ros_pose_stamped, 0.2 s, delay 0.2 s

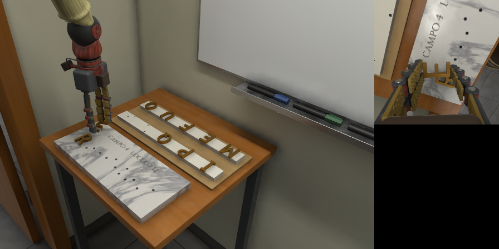R 608 35 89, -1 0 -100, -99 -13 1, 49. Camera 16 -576 633, 73 38 -56, 48 -88 2
pose: {position: {x: 0.6080, y: 0.0345, z: 0.0892}, orientation: {x: 0.753, y: -0.658, z: -0.001, w: 0.004}}
gripper: {position: 0.0490}

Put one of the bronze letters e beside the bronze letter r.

pose: {position: {x: 0.5705, y: 0.0345, z: 0.0718}, orientation: {x: 0.611, y: -0.792, z: -0.001, w: 0.004}}
gripper: {position: 0.0353}
